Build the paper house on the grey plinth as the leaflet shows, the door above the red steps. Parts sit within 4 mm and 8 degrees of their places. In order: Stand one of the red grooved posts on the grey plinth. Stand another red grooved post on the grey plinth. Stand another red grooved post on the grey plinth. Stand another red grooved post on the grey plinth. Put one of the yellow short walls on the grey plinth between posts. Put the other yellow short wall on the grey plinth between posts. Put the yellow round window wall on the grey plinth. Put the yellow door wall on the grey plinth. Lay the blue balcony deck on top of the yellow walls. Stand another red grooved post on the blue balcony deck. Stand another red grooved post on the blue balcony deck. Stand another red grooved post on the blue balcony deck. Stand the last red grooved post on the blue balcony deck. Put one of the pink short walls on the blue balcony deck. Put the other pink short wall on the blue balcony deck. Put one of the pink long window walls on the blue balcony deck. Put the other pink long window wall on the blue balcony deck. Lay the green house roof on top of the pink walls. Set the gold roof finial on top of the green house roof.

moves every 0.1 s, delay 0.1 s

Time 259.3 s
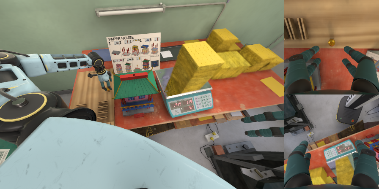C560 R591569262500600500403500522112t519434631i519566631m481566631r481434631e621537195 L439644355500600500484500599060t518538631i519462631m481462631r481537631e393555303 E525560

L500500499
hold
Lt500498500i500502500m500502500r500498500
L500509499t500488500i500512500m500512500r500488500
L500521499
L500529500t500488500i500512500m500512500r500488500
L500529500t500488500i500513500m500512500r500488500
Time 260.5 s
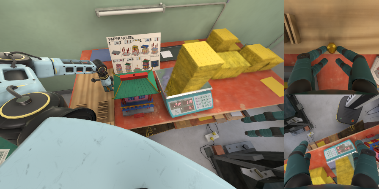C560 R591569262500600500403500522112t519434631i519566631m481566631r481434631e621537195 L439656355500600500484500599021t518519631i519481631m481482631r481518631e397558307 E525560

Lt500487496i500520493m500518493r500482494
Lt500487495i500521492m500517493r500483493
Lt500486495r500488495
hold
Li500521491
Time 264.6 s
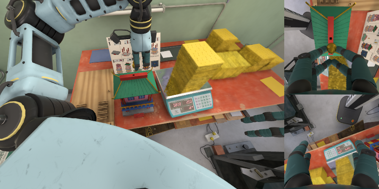C560 R591569261500600500403500523112t519434631i519566631m481566631r481434631e621537195 L500570328498600500484499599017t518516631i519483631m481495627r481506627e427535328 E525560

hold
hold
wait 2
L498500499
L496502499499500501500
L494503499499500502500
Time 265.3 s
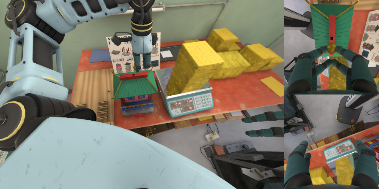C560 R591568261500600500403500522112t519434631i519566631m481566631r481434631e621537195 L500572327498600500484500599017t518516631i519483631m481495627r481506627e427535327 E525560

L493504499498500503500
L493504499498500504500
L493504498498500504500
L494505498
L495505498499500503500
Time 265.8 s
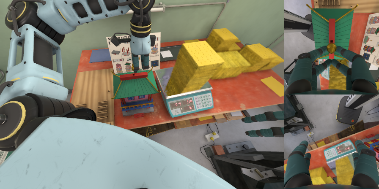C560 R591568261500600500403500522112t519434631i519566631m481566631r481434631e621537195 L498573327494600497484502599017t518516631i519483631m481495627r481506627e426536327 E525560

L496506499
L497506499
L498507499
L499507499
L499507499
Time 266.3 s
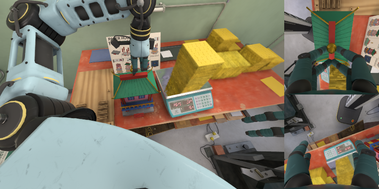C560 R591568261500600500403500522112t519434631i519566631m481566631r481434631e621537195 L496576327491600497484502599017t518516631i519483631m481495627r481506627e426537328 E525560

L499507499
L499507499
L499507499
L499507499
L499507499
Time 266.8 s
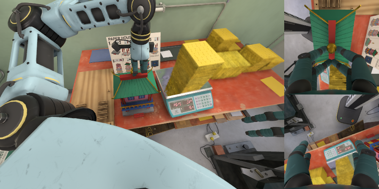C560 R591568261500600500403500522112t519434631i519566631m481566631r481434631e621537195 L497579327491600497484502599017t518516631i519483631m481495627r481506627e426538328 E525560

L499506499
hold
hold
Lt500489496i500519492m500507497r500493497
Lt500495498i500509497m500503498r500497498
L499500500t500501500i500499500m500499500r500501500
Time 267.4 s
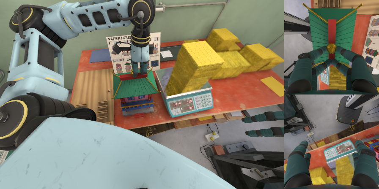C560 R591568261500600500403500522112t519434631i519566631m481566631r481434631e621537195 L497581327491600497484502599018t518517631i519483631m481494627r481507627e426539328 E525560

Lt500502500i500497500m500497500r500503500
Lt500504500i500496500m500496500r500504500
L499500499t500513500i500488500m500483502r500516502
Lt500521500i500480499m500473503r500526503
Lt500516500i500484500m500475503r500525503
Lm500483502
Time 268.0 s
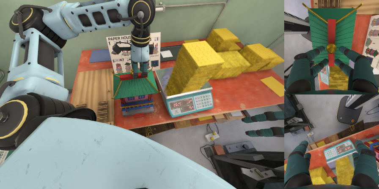C560 R591568261500600500403500522112t519434631i519566631m481566631r481434631e621537195 L497581327491600497484502599041t518529631i519472631m481480629r481520629e426539328 E525560

Lm500491501r500509501
hold
hold
hold
L499495499m500499500r500501500
L499488499
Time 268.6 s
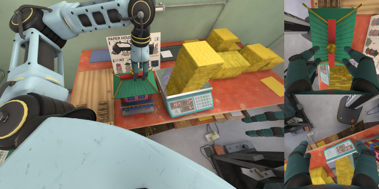C560 R591568261500600500403500522112t519434631i519566631m481566631r481434631e621537195 L497581327491600497484502599060t518538631i519462631m481463631r481537631e426539328 E525560

L496478500
L491471503e496487496
L479471509e484485490
L464478515e471491485
L452487520e462500481
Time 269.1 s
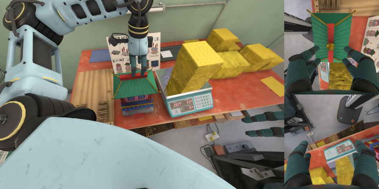C560 R591569261500600500403500522112t519434631i519566631m481566631r481434631e621537195 L494573328492600497484502599060t518538631i519462631m481463631r481538631e424535327 E525560

L446493522
L447497522
L451499521
L458500518
L465500514
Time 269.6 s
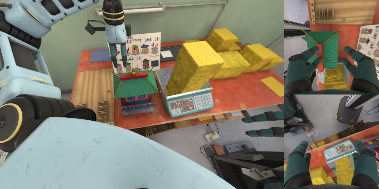C560 R591568261500600500403500522112t519434631i519566631m481566631r481434631e621537195 L474569337492600496484502599060t518538631i519462631m481462631r481538631e408538317 E525560

L472500511
L479500508
L486500505
hold
hold
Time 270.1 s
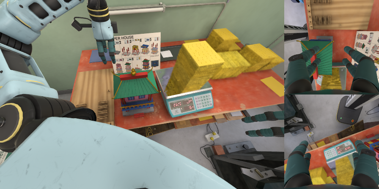C560 R591568262500600500403500522112t519434631i519566631m481566631r481434631e621537195 L465569341492600496484502599060t518538631i519462631m481463631r481538631e403540314 E525560

hold
hold
hold
hold
hold
